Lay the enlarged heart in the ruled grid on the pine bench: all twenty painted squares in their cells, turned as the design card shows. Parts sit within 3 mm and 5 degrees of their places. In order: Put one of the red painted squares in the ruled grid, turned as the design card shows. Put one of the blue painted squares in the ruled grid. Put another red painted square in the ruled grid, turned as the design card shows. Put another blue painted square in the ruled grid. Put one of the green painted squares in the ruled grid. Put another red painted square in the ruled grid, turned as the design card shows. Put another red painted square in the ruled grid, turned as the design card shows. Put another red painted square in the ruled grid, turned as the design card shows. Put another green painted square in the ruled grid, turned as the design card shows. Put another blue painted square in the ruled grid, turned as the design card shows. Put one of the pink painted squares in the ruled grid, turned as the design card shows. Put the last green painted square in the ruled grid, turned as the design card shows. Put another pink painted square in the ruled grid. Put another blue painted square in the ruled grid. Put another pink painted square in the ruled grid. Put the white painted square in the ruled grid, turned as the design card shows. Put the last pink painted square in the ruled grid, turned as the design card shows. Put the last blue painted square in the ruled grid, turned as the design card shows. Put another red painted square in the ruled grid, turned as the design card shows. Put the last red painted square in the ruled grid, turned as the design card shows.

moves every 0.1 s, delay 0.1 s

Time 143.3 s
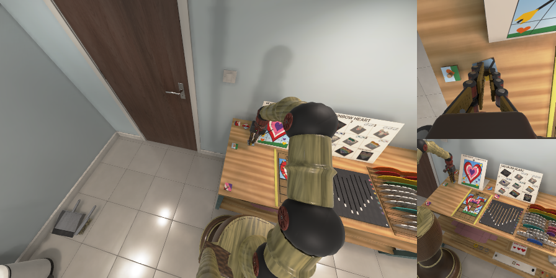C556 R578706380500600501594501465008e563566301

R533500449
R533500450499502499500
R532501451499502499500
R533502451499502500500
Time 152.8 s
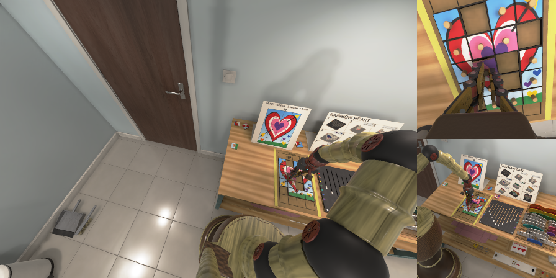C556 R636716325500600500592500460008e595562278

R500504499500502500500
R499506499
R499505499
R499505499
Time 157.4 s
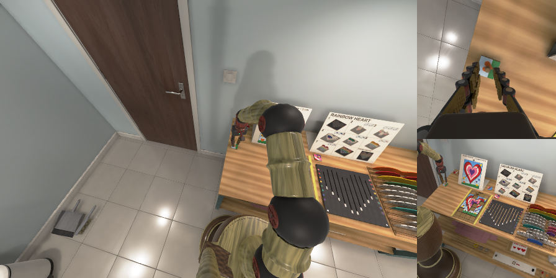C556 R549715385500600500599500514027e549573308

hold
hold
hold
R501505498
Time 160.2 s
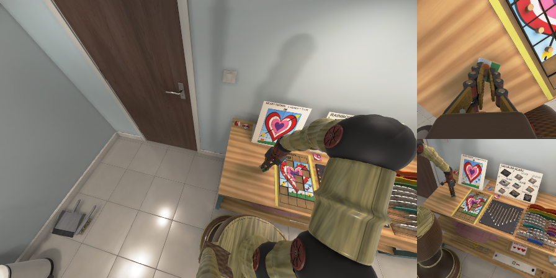C556 R593709334499600501564502423009e570554280

R541500452498530499500
R540501452498529499500
R538504455499524499500
R534507459499518499500
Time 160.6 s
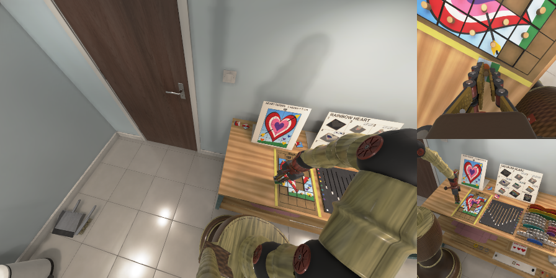C556 R610710314499600501526501404009e578551270

R523512472499510499500
R511515486
R503511496
hold
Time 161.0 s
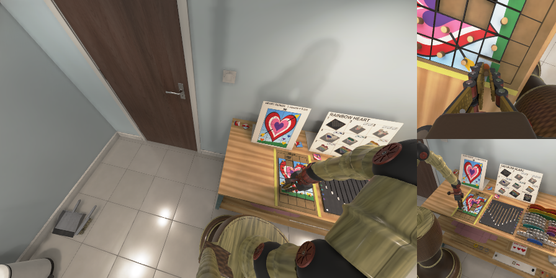C556 R618716304499600500514500401009e585554267

hold
hold
R500501498
R500504499500499500500
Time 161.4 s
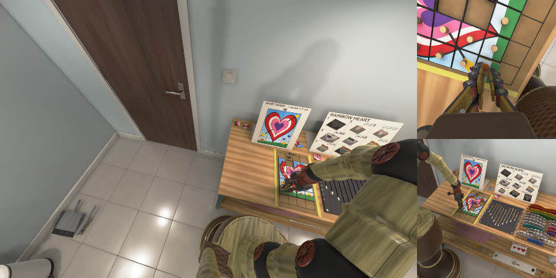C556 R618716304500600500514500401009e586554268

R499506500
R499505500
R499504499
R500503499500500500518
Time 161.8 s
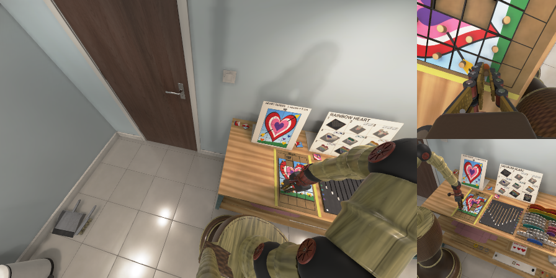C556 R618719304500600500515500401009e587556269

hold
hold
hold
hold
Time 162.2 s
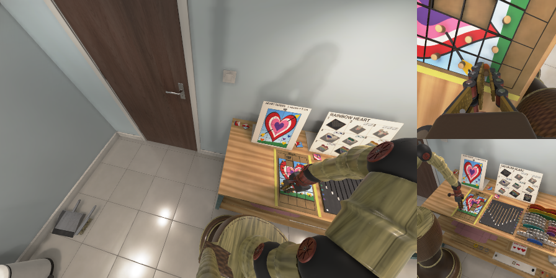C556 R618720304500600500515500401010e588557270

hold
hold
hold
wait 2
R503487502
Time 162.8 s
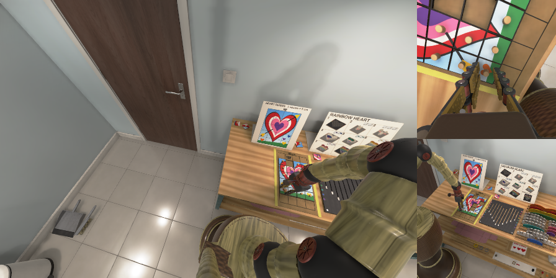C556 R618720304500600500515500401027e588557270

R508476506
R522474516501501500500
R535480524500503500500
R544485531500504500500
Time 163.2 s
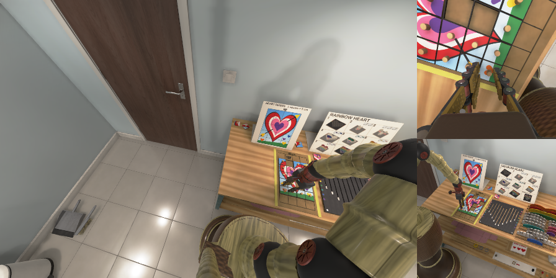C556 R623713308500600500515500401027e587554268

R545488533500505500500
R545490532500505500500
R545491532500505499500
R544493532500506499500
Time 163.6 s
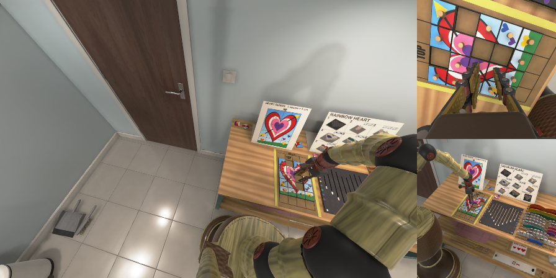C556 R642708321499600500508500400027e594558273

R544495533501506499500
R545496533501505499500
R545496533501505499500
R545496533501505499500
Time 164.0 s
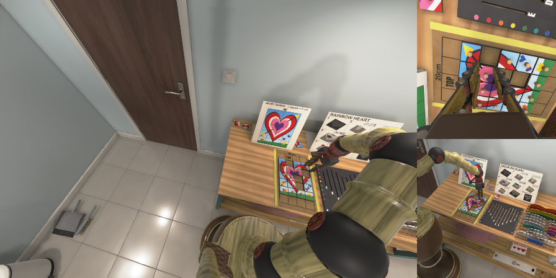C556 R661706335499600500499500400027e605568281

R544497533501505499500
R543499533501505499500
R543502533500505499500
R539509530500505499500
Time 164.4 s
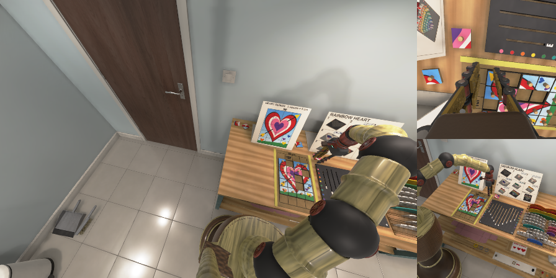C556 R681705350499600500492500400027e615582288

R533517525501505499500
R520521516501505498500
R509519507501504498500
R501510501
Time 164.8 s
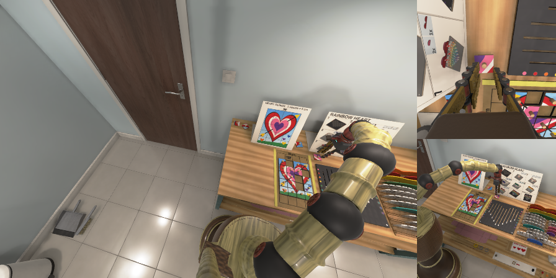C556 R695712360499600499484499401027e623602295

hold
hold
hold
R499499500
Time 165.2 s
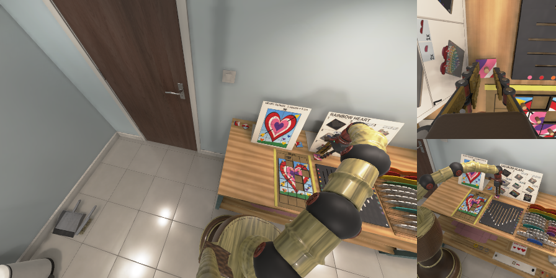C556 R696715361500600500482500402027e624604296

hold
R498502499
R496508498
R496511498500500500473
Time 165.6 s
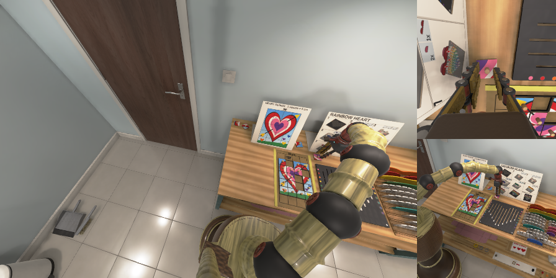C556 R696716361500600500483500402027e624605296

R497509499
R499505500
hold
hold
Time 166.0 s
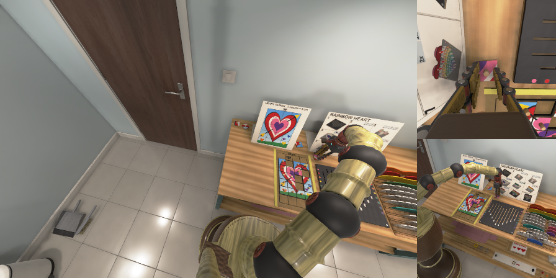C556 R695721361500600500483500402026e624607296

R498497499
hold
hold
hold
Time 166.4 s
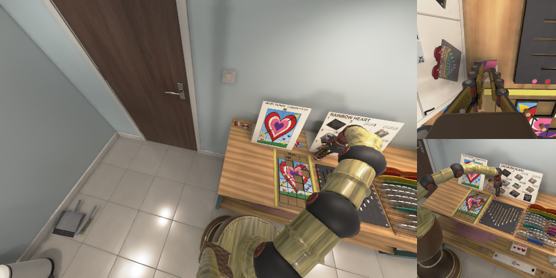C556 R695721361500600500483500402010e625607296

hold
hold
R497497499
hold
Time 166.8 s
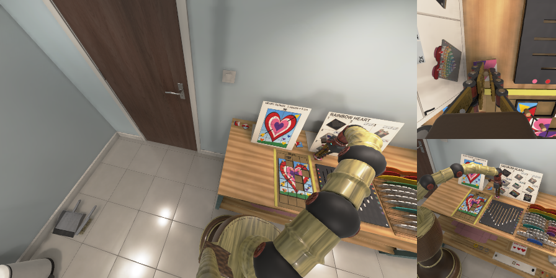C556 R695721361500600500483500402009e624607296

hold
hold
hold
R498484499
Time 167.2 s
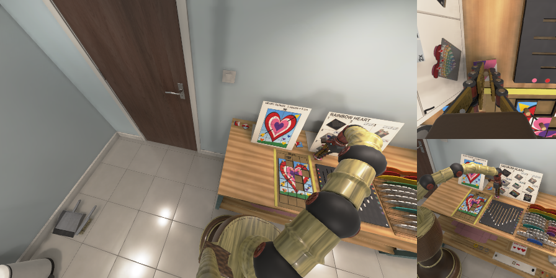C556 R695721361500600500483500402009e624606296

R496470496501498500500
R485460487501489500500
R471463476500479500500
R460474468499467500500
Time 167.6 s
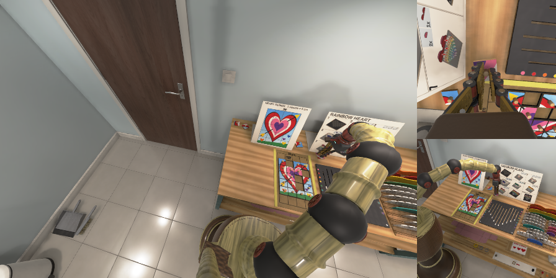C556 R691709357500600501494501400009e621596293

R454488462499457500500
R451501460499454501500
R451505461499453501500
R451507461499453501500
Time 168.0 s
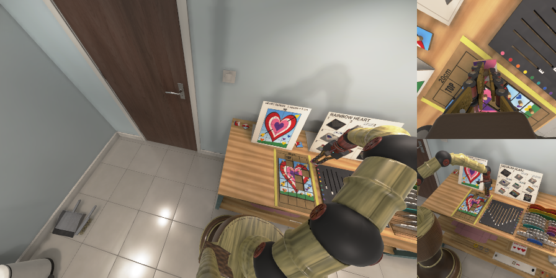C556 R672706342501600501553501415009e611575285

R451508461499455501500
R454510463499462501500
R460513467499471500500
R473516478499484500500
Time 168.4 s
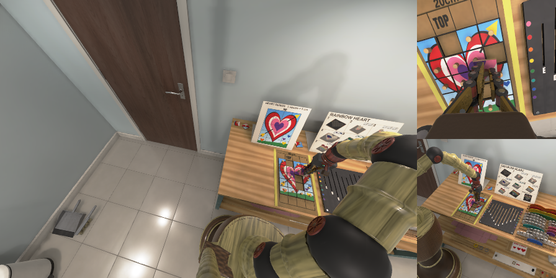C556 R653710326500600501592500461009e602565277

R486517489
R495511496
hold
hold
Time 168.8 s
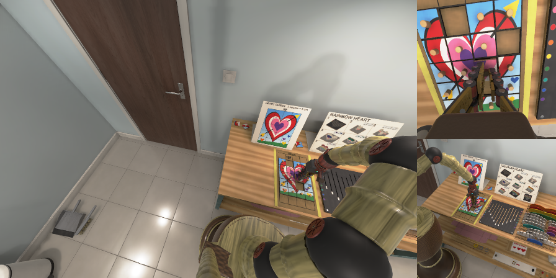C556 R647717322500600500595500470009e600565276

hold
R499500499
R500504499
R500506500
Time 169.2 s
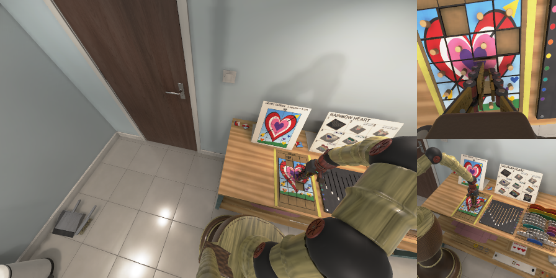C556 R648717322500600500595500470009e600565277

R500505500
R499504499
R499503499501501500518
hold
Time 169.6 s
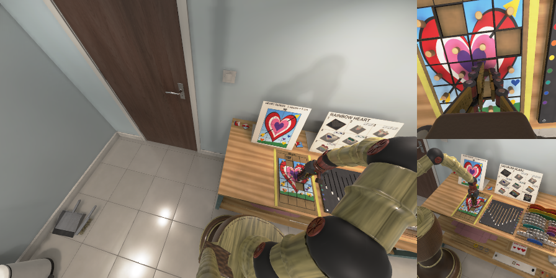C556 R648720322500600500595500469009e601567277

R499499499500500500500
hold
hold
hold
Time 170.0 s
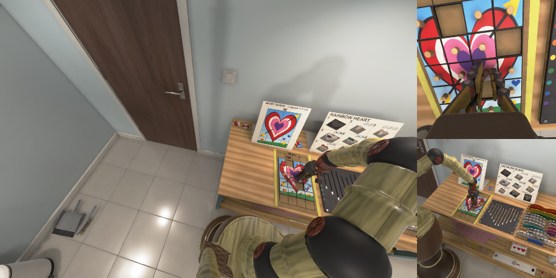C556 R648720322500600500595500469017e602567278

hold
hold
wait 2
R501486503
R504475509500501500500
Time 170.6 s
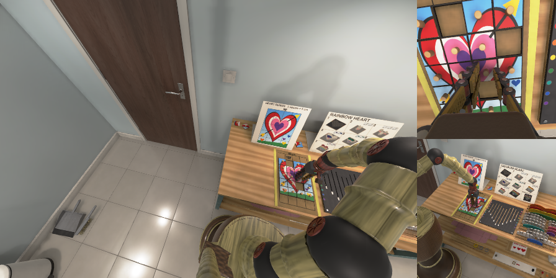C556 R648720322500600500595500469027e602567278

R513473522500505500500
R521480534500511500500
R526487543500518500500
R526492546500523500500
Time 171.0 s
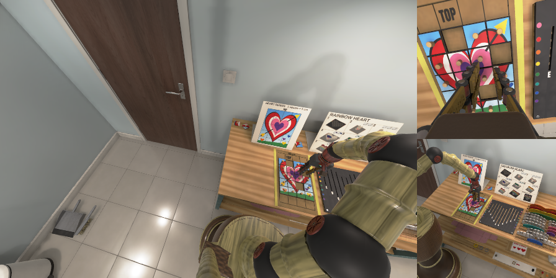C556 R654711331500600500592500461027e602566280

R524495546500524500500
R521498546500524499500
R518501547501524499500
R516502549501525499500
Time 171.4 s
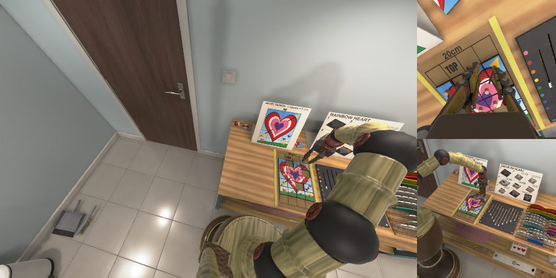C556 R664709350499600499573500432027e607577289

R514503550501525499500
R511504550501524499500
R507505548501524499500
R505504543501523499500
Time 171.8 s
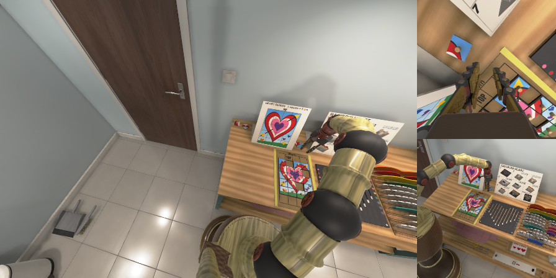C556 R671711372499600499544499410027e611593301

R502506533501520499500
R501507522501515499500
R499505510502508499500
R499500502
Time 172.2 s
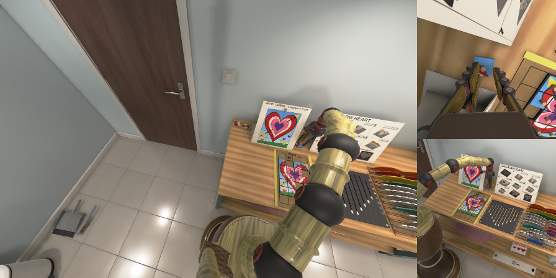C556 R673715387500600499515499401027e612608309

R499497499501500500500
hold
R498499499
hold
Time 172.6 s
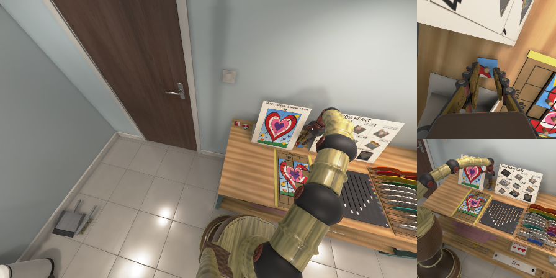C556 R673715388500600500513500401027e612609309

R498499499
R498504499
R497511498500500500473
R497512498
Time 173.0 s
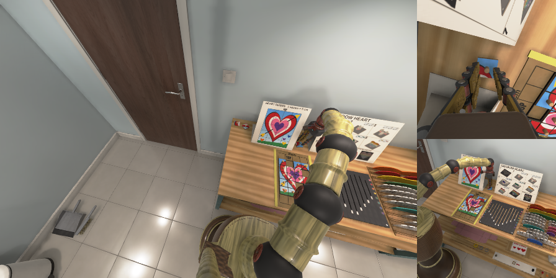C556 R673716388500600500513500401027e612609309

R498508498
R498502499
hold
hold
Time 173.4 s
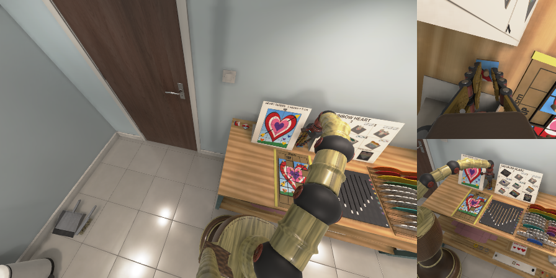C556 R672721387499600500513500401015e612612309

hold
hold
hold
R498485497
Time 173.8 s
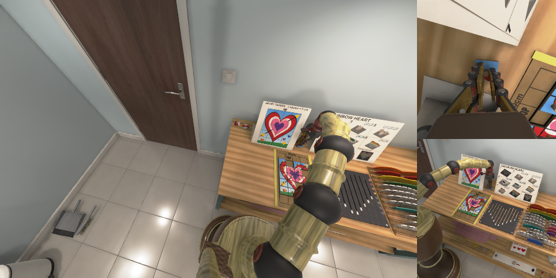C556 R672721388499600500513500401009e612612310

R497473492500498499500
R494468479500490499500
R489474466500480500500
R484482459500468501500
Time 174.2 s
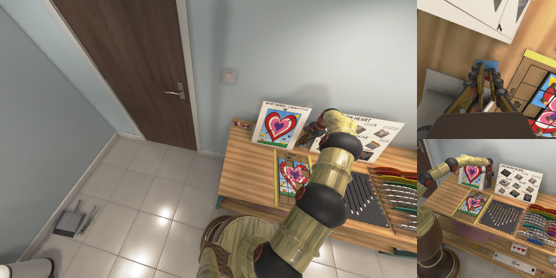C556 R671713383501600500519500402009e610601306

R479489458499460501500
R473496460499457500500
R469499463499456500500
R464502466499455500500
